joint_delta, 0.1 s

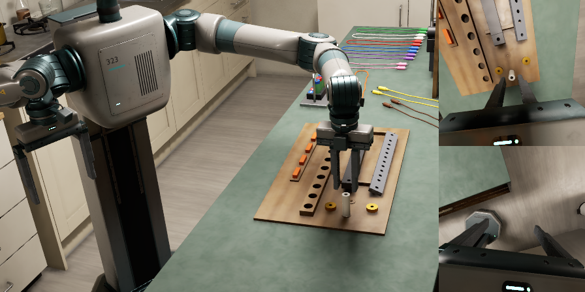R joints 125 70 -107 122 108 -98 51, 456 -394 267, 0 0 -100, 0 -100 0, 128. L joints 83 27 -79 69 -99 95 -22, 743 212 101, 0 0 -100, 89 45 0, 35. Torso joints 706. Base. Camera 1668 -799 960, -73 50 -47, 61 78 -11

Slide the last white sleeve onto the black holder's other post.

L493501498499496493498500 B500500500
